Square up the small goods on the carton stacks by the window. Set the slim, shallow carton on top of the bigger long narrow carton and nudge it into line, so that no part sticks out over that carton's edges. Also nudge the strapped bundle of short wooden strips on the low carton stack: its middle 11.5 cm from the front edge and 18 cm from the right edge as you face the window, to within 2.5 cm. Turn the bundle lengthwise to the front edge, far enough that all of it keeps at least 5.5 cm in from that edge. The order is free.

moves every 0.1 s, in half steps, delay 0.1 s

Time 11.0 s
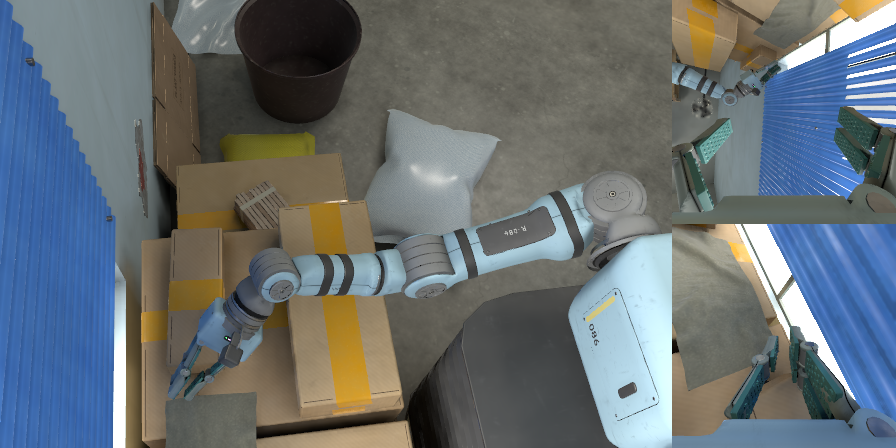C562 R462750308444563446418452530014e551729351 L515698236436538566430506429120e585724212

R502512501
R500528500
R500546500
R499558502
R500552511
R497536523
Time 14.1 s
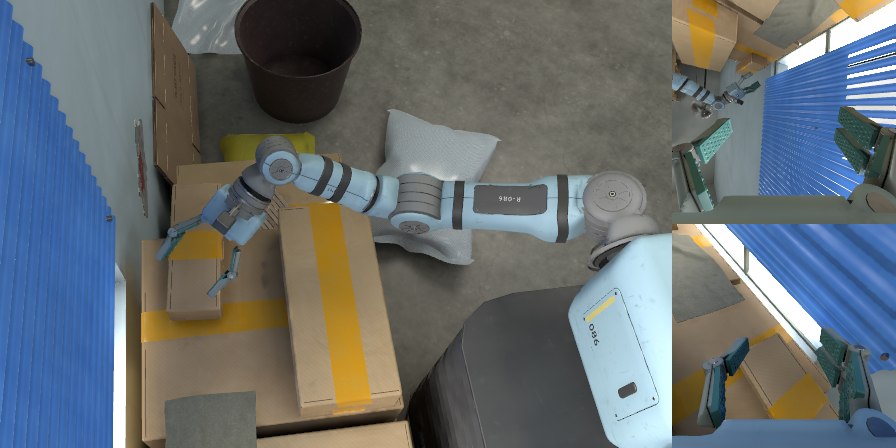C562 R460743358441560446423478560088e551729385 L515698237436538567430506429120e585724212

R515504629459544468500 L500500500
R515504627459542468500
R513502626460542471500
R512504619457544472500
R511506600456542476500
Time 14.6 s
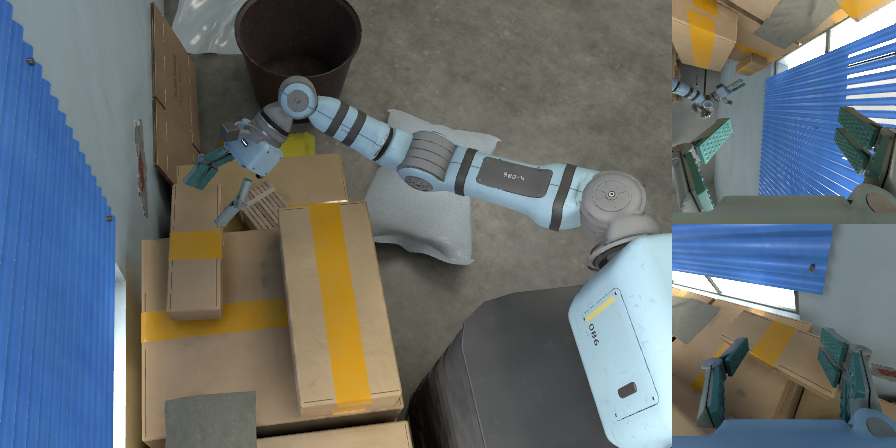C562 R464744388437557447448520583088e555724399 L515698237436538567430507429120e585724212

R509512573451538482500
R505518547445536491500
R501524529441538496500
R501524518440538499500
R503524510440536504500
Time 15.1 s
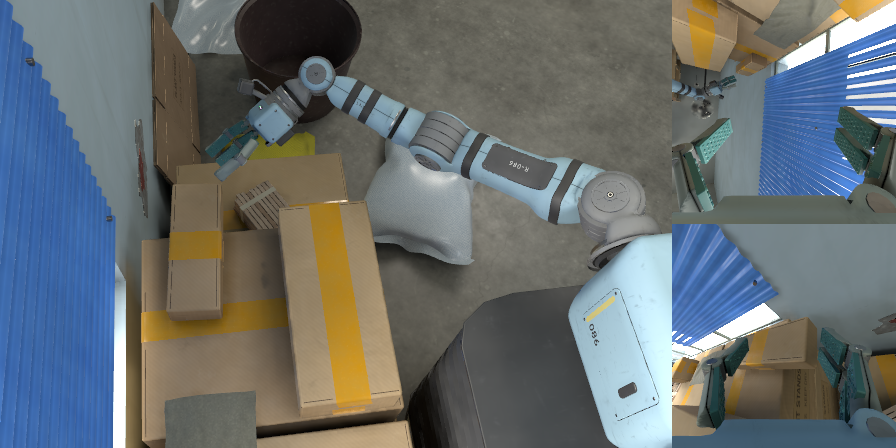C562 R466747406426541447482564575088e561727408 L515698236436538567430507429120e585724212

R503526508438536505500
R503526508438536505500
R503526510438534503500
R503526510441534502500
R503524508447530502500
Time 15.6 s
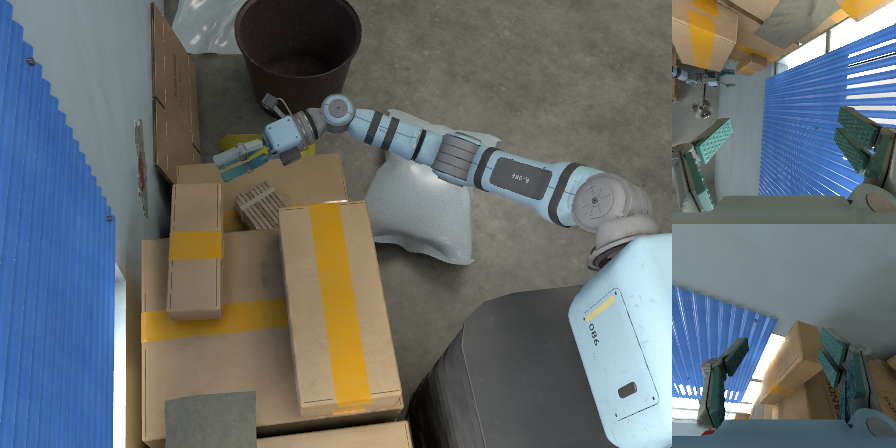C562 R466753409410513458498594533088e574745412 L515698237436538567430506429120e585724212

R504520506458526502500
R502512505471518503500
R502506501484510502500
R500502500
hold
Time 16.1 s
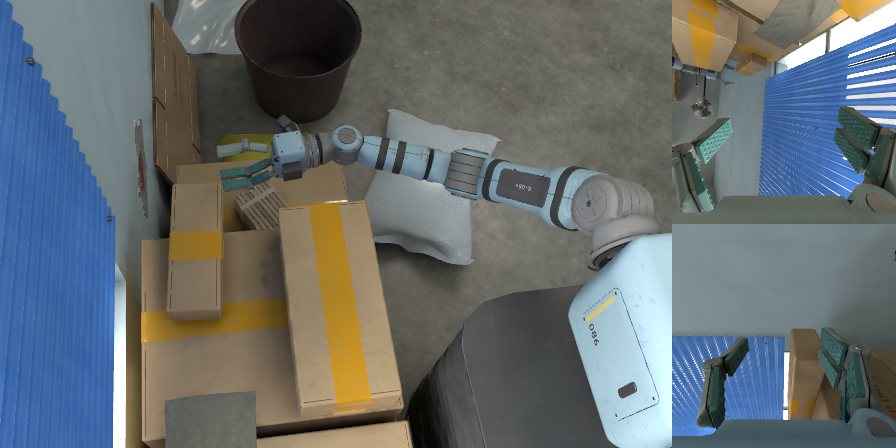C562 R467757411403500475500600500088e581753410 L515698237436538567430506429120e585724212

R500500500500500500500
R500500500
R500504506500498500500
R502508516500496500500
R502526516500490500500
R500544506500484500500
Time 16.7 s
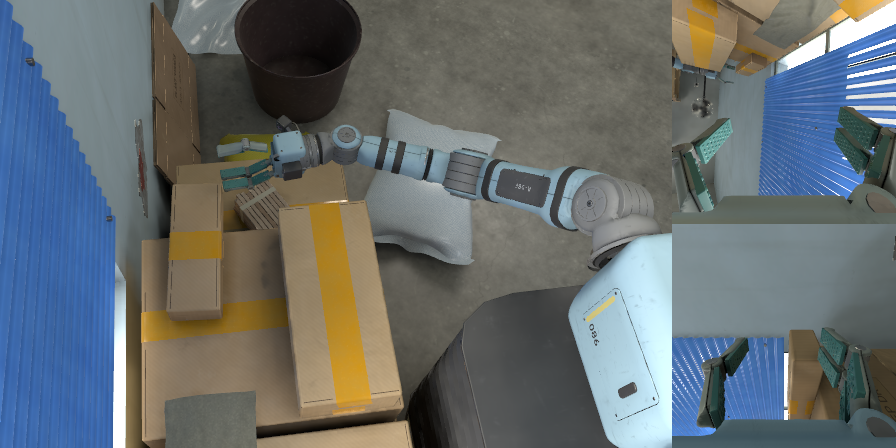C562 R467758412404500473500600500088e580752410 L515698236436538566430506429120e585724212

R491546479500484500500
R483534452500488500500
R478520442501494498500
R481508447
R482502454
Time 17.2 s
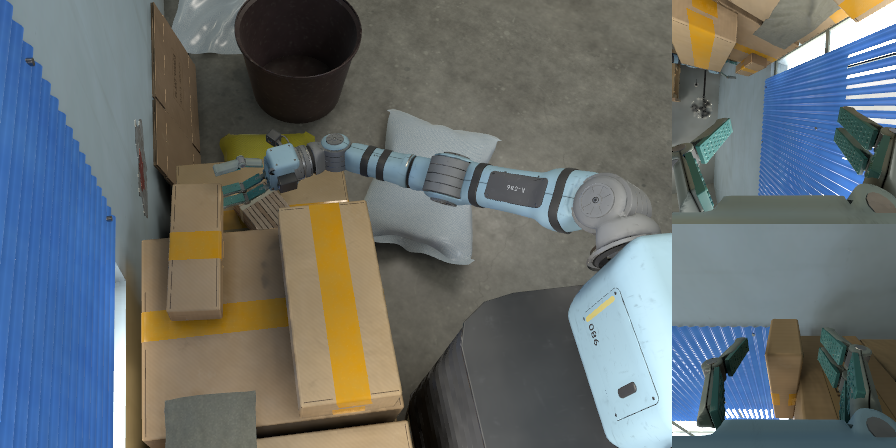C562 R464767405407499463499600500088e569748402 L515698236436538566430506429120e585724212

R485502457
R488500465
R493500475
R496498488
hold
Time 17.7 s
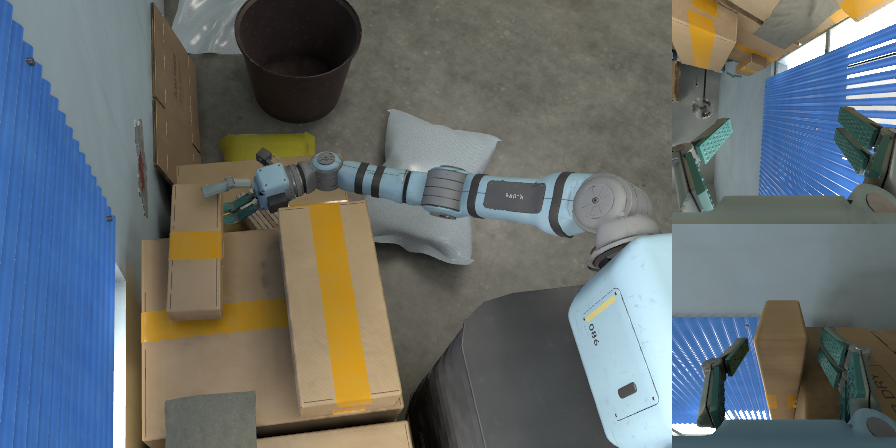C562 R460768395407500463500600500088e569751398 L515698237436538567430506429120e585724212

hold
R500500500500500500460
R500500500500500500460
R500500500500500500460
R500500500500500500465
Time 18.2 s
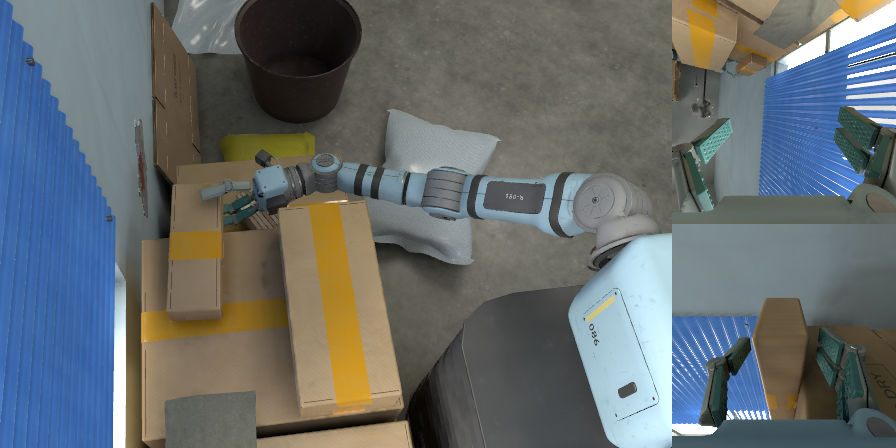C562 R460768395407500463500600500076e569751397 L515698237436538567430506429120e585724212

hold
hold
hold
R500502500500500500492
R500502500
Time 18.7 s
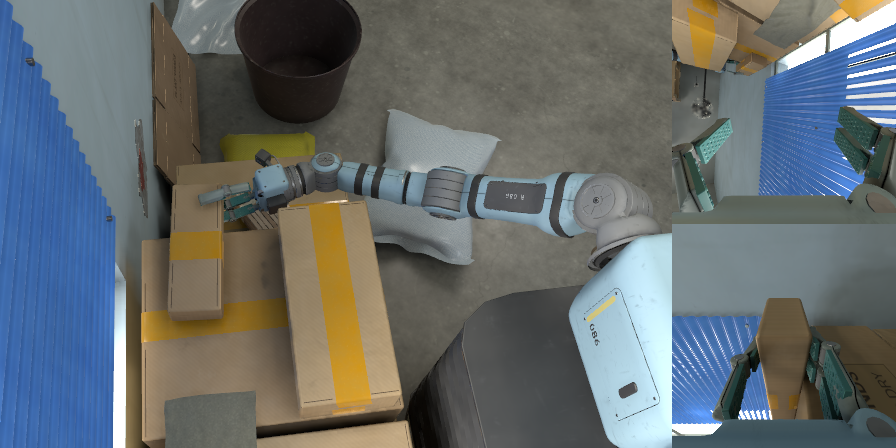C562 R460767395407500463500600500049e569751398 L515698236436538567430506429120e585724212

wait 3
R500498500 L499502502
R500490500e500492500 Le504500500
R500482500e498480499 Le508496497
R500470500e498472499 L501500498e512492496
R501462498e498468499 Le515492495
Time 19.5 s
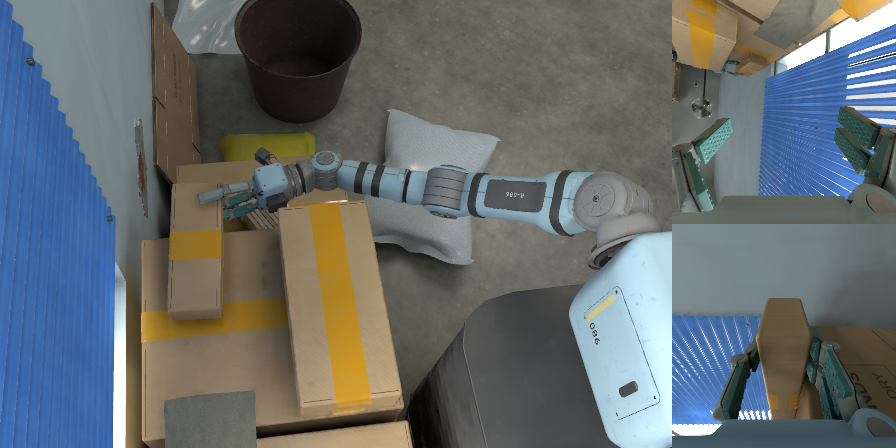C562 R460766395407501463501600501049e569749398 L515698237436538566430506429120e586724212

R501456498e500462500 Le517490496
R503454499495500502500e500458500 Le519488497
R503454499e500456500 Le520486498
R503454499e500456500 Le520484498
R501454498e500456500 Le520484498
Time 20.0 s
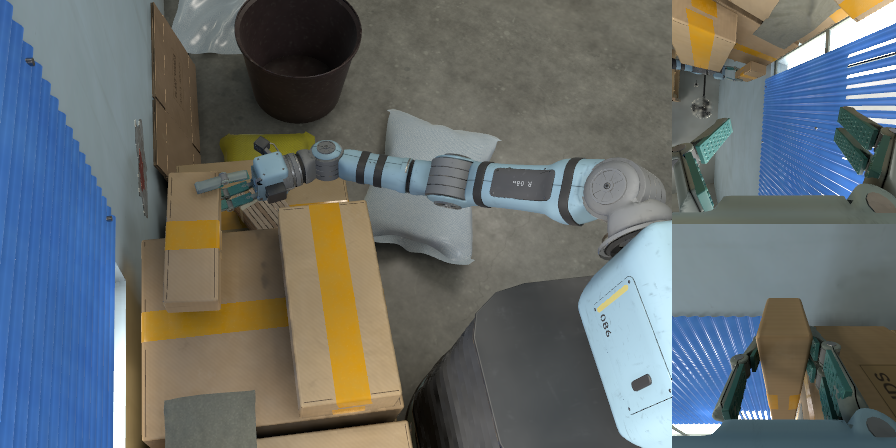C562 R460755395407500463500600500049e569737398 L515698237435538566430506429120e591720211

R503456499e500458500 Le518484499
R503460499e500464500 Le515484500
R502466501e500468500 Le513486501
R500472500e500474500 L502498501e511488500
R500478500e500480500 Le506490500
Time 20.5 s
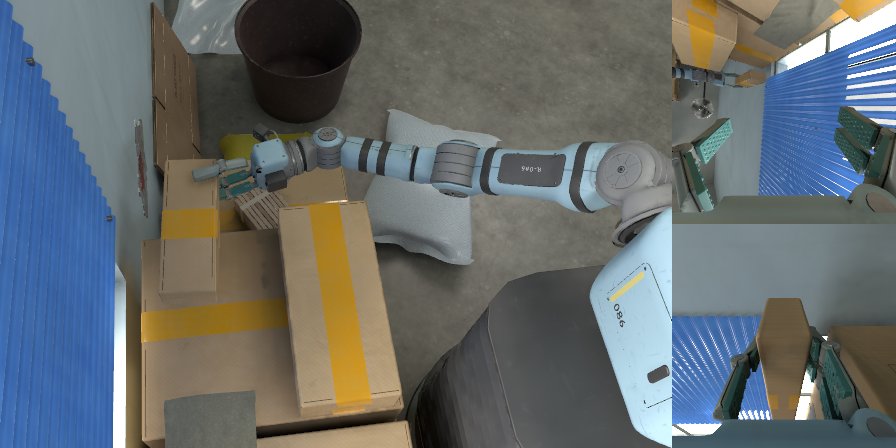C562 R460746395407500463500600500049e569730398 L515698237436538567430507429120e595717210

R501484498e500488500
hold
hold
hold
hold
R507488503
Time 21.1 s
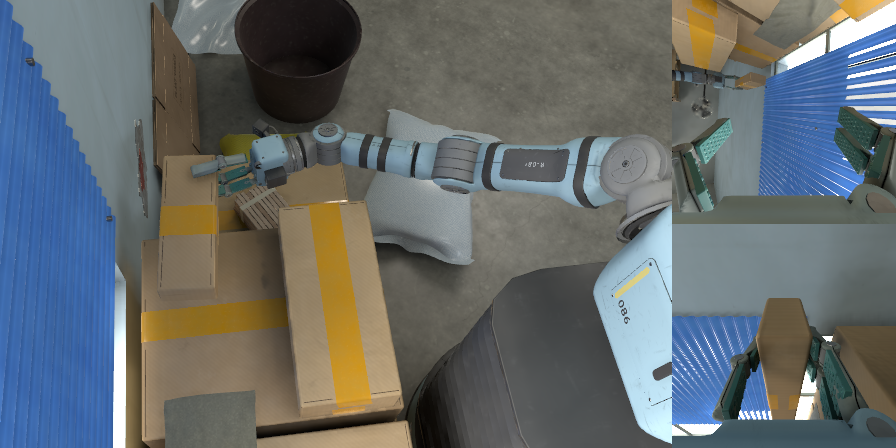C562 R460743395407500463500600500049e569727398 L515698237436538566430506429120e596716210

R517482505
R539480505497498501500
R562478506
R582482505497496503500
R592488503498494504500
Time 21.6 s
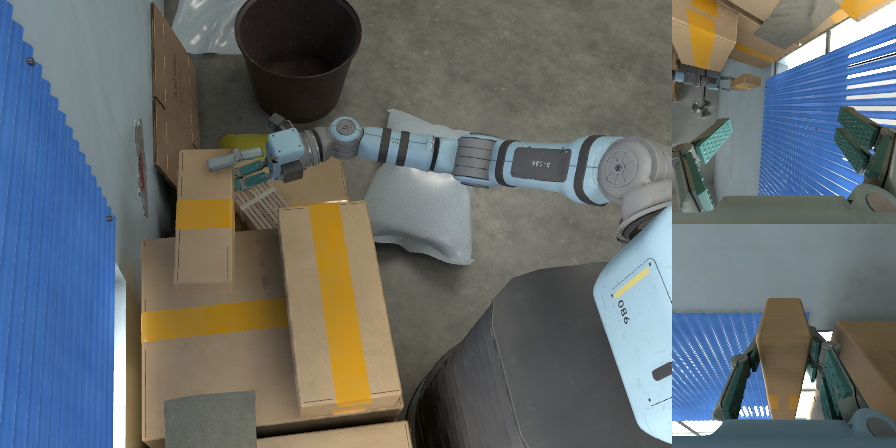C562 R469740396407501463501600500049e579732404 L515698237436538567430507429120e596716210

R594494503499494502500
R594498503499494502500
R591500505
R593502505499494502500
R593504505
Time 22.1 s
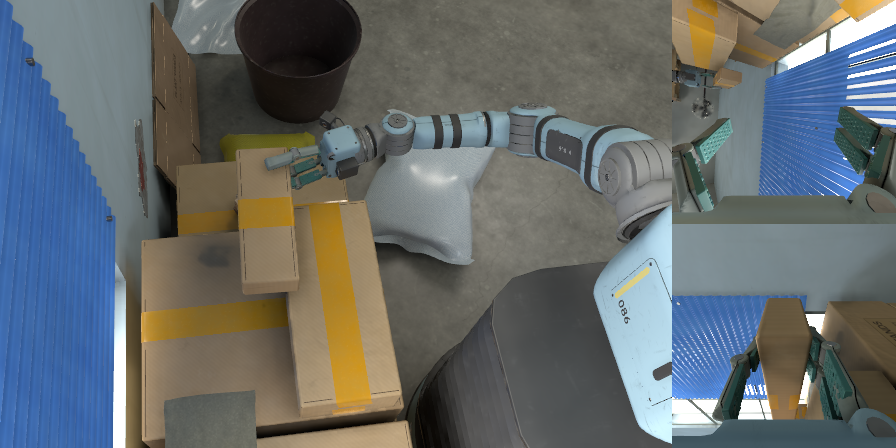C562 R493739397408500460500600500049e604731420 L515698237436538567430507429120e596716210

R592504507499496502500
R579506508
R566508507497498501500
R543516507
R522520505
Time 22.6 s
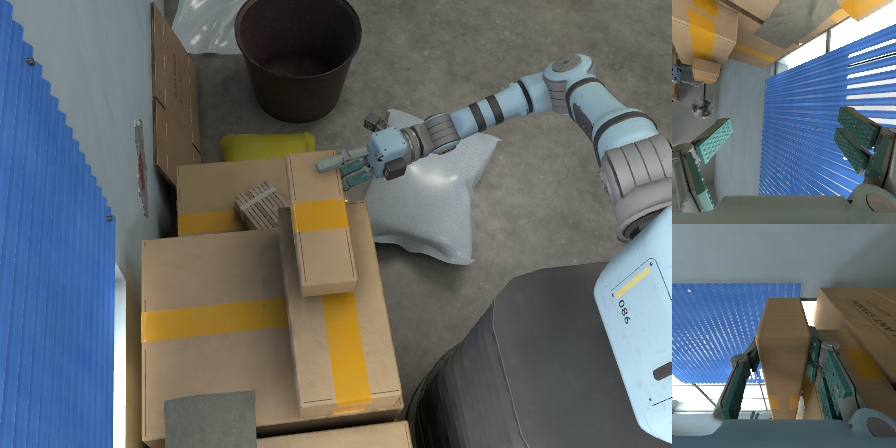C562 R514742399410500457501600499049e618715434 L515698237436538567430507429120e596716210

R506518502
R501512503
hold
R502504501
R500504500500500500500
